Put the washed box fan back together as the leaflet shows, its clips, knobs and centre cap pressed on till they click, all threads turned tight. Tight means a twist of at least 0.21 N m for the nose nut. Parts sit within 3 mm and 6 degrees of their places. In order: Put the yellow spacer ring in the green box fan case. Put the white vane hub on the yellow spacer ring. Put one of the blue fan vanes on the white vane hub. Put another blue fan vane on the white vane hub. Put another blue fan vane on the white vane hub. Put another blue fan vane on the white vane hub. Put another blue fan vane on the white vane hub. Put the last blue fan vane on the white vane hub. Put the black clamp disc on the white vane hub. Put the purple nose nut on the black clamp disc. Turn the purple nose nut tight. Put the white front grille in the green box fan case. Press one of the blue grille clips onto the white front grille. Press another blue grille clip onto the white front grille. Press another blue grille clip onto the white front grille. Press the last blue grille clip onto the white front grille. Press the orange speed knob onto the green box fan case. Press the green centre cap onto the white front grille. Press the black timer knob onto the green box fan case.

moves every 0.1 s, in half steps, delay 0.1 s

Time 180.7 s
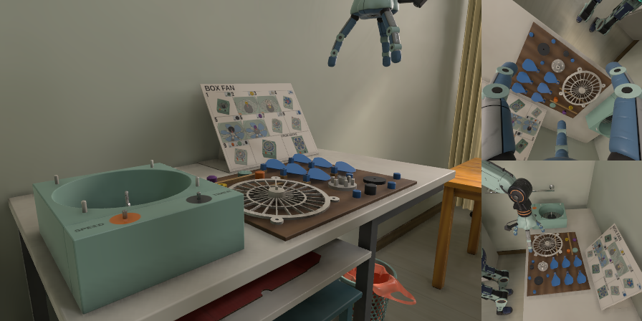C513 R571488440499600501428500431142t500418647i571541647m429541647e605398364

hold
R500492500
R500476502e500478500
R498462502e500456502
R497460504e499446504
R498472502500500500500e499454504
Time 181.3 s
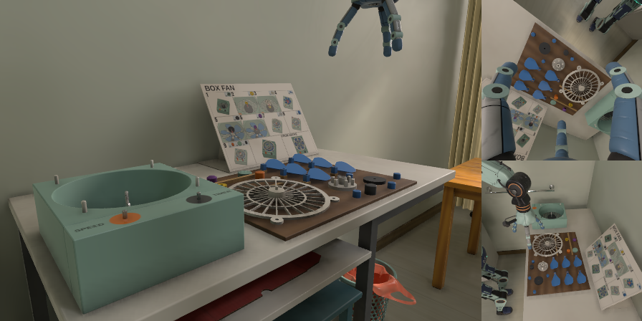C513 R570480440499600501428500431142t500418647i571541647m429541647e605391364

R502488498500500500500e499474504
hold
hold
hold
R500498500
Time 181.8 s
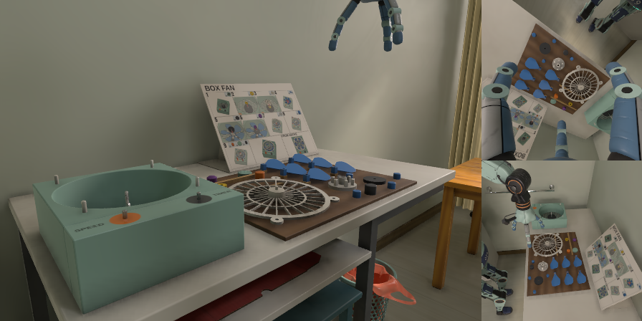C513 R571479440499600501428500431142t500418647i571541647m429541647e605388364

Rt500501500i499500500m501500500
R486510500500502500500t500512500i490494500m510494500
R465524494500504500500
R439542490500506500500t500510499i491495499m509495499
R415558485500508500500t500507499i491495499m509495499
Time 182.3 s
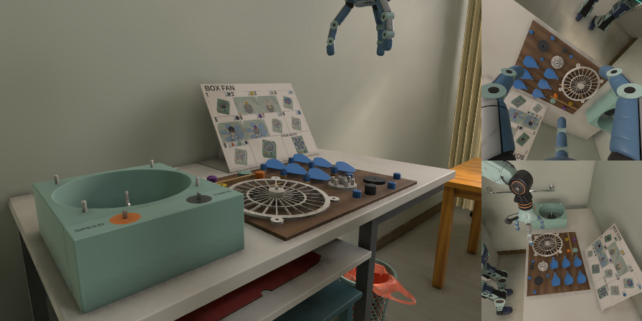C513 R563484438499600501426500433123t500430647i560535647m440535647e602389367

R403568485500510500500t500506500i490495500m510495500
R399570485500512500500t500505500i490494500m510494500
R399570483500512500500t500506500i489494500m511494500
R397572482500512502500t500507500i490494500m510494500
R397572482500512502500t500508500i490494500m510494500
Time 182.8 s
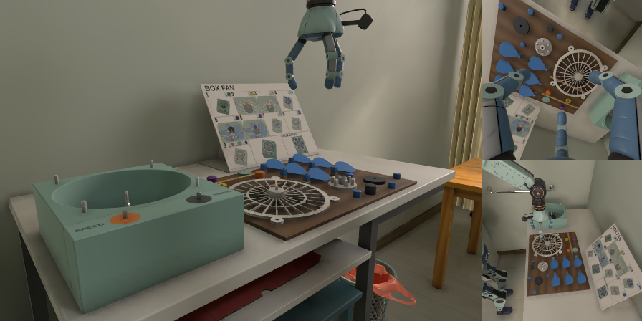C513 R536504434501600500419500441092t500441646i544526647m456526647e586398377

R397572484500512502500t500509500i490494500m510494500
R397572484502512502500t500509500i490494500m510494500
R397572484502512502500t500509500i490494500m510494500
R399570483500510502500t500512500i490494500m510494500
R401568483500510502500t500512500i496497500m504497500
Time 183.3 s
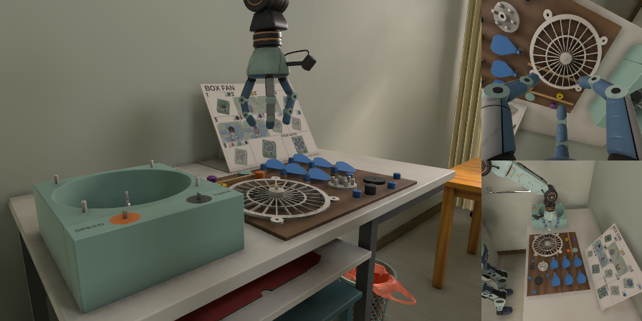C513 R508524429501600499413500450059t500456647i530517647m470517647e566414384

R417556488502510502500t500512500i496497500m504497500
R439542491502508502500t500508500i499500500m501500500
R466524496t500507498i487493496m513493496
R488510498t500504500i498499500m502499500
Rt500510497i488493495m512493495
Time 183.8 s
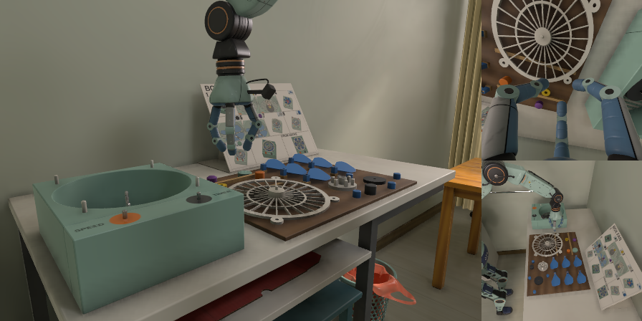C513 R494534426500600500411500455036t500470646i521512645m479512645e556425385

R500498500t500520493i479488489m521488489
Rt500499501i505503502m495503502
hold
B501500499
B510501494
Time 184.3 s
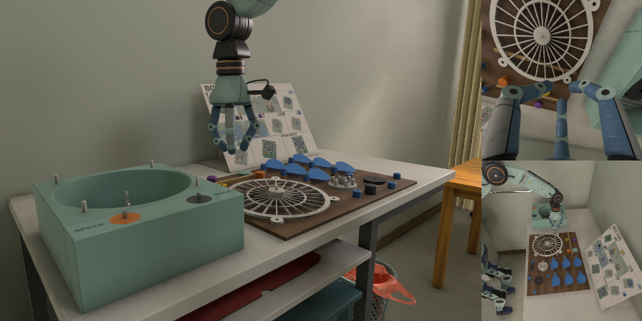C513 R494533426500600500411500455037t500472646i523513646m477513646e556425385

B524502486
B534503479
B535504478
B525503485
hold
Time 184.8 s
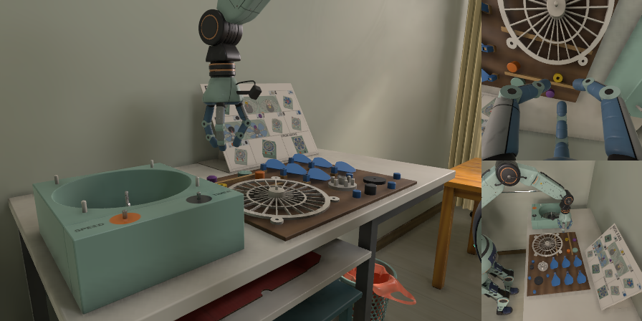C513 R487534445500600500408500461041t500472646i525514647m475514647e547425399

hold
hold
hold
hold
hold
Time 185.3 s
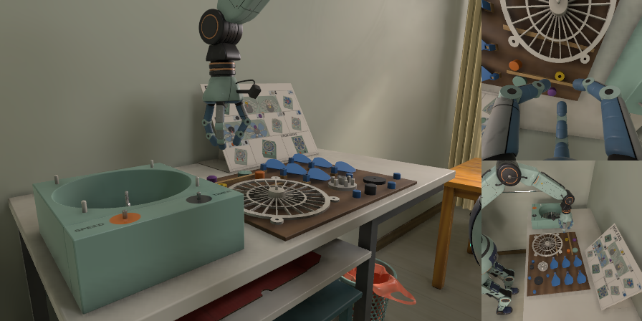C513 R488533444500600500408500461041t500472646i525514647m475514647e548425398

hold
R490520510
R480544521
R477562527
R480564523500502500500
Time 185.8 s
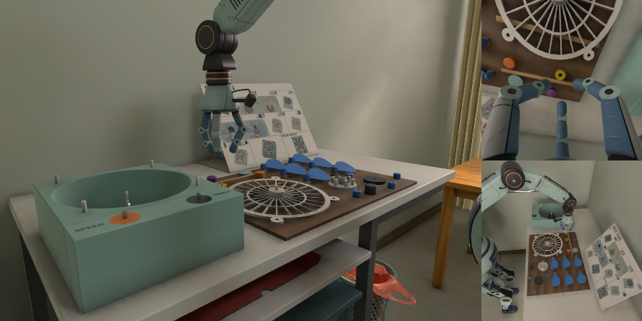C513 R485541447500600500408500461041t500472646i525514647m475514647e544433402

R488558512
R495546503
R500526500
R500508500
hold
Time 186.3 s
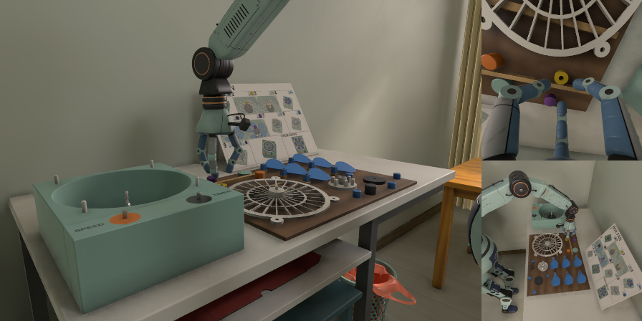C513 R484551449500600500408500462041t500472646i525514647m475514647e541441404

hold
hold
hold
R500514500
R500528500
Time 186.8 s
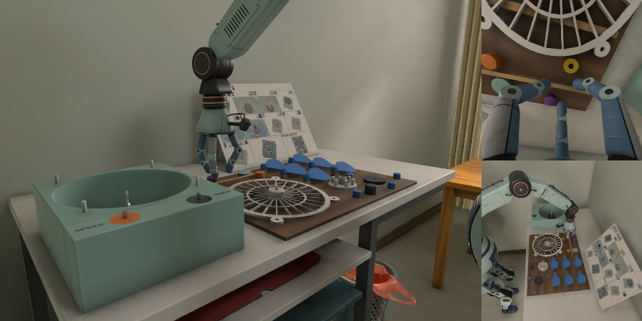C513 R484553449500600500408500462041t500472646i525514647m475514647e541442405

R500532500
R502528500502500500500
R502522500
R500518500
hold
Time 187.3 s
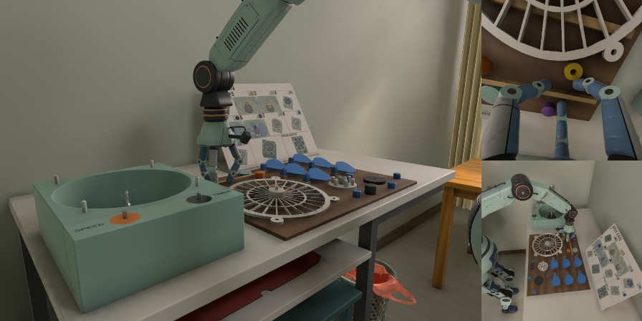C513 R484560449500600500408500462041t500472646i525514647m475514647e539446405

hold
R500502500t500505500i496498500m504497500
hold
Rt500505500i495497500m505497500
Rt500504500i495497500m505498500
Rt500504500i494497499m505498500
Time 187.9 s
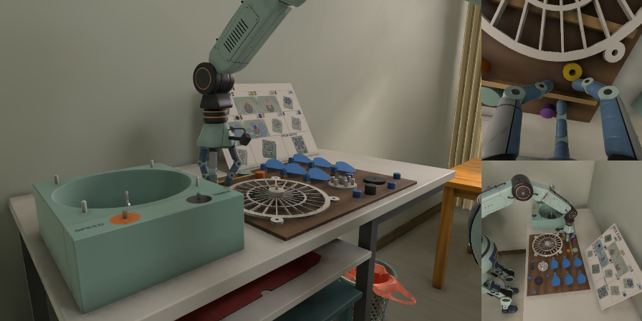C513 R484560449500600500408500462033t500477646i524513647m479512647e539446405

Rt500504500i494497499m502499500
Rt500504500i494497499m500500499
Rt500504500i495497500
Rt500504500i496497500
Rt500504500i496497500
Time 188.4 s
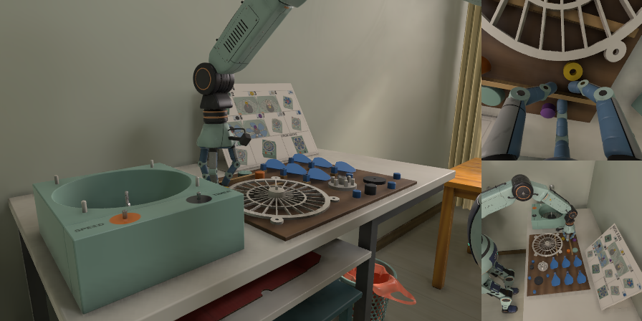C513 R484560449500600500408500462023t500484646i517510647m481512646e539446405

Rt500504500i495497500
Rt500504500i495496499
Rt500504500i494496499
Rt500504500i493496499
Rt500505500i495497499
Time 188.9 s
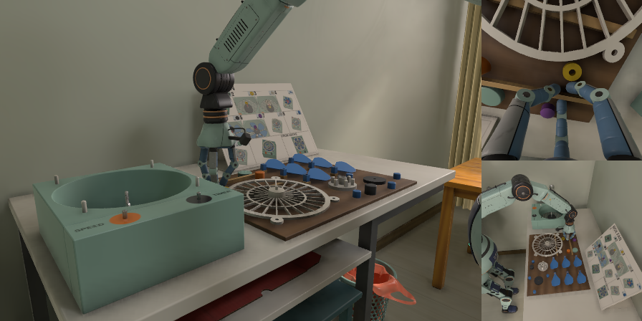C513 R484560449500600500408500462016t500490646i513508647m480511646e539446405

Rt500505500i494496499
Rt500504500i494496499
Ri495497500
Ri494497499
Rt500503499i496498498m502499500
